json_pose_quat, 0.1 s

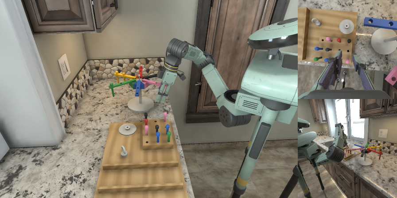R 548 172 193, 23 20 -95, 66 -75 0, 30. Base. Camera 146 832 654, 49 -70 -52, -82 -57 -2
{"arm": {"position": [0.548, 0.172, 0.193], "rotation": [0.055, -0.924, -0.349, -0.146], "gripper": 0.030}, "base": [0.000, 0.000, 0.000]}

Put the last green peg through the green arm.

{"arm": {"position": [0.508, 0.206, 0.176], "rotation": [0.061, -0.921, -0.357, -0.145]}}
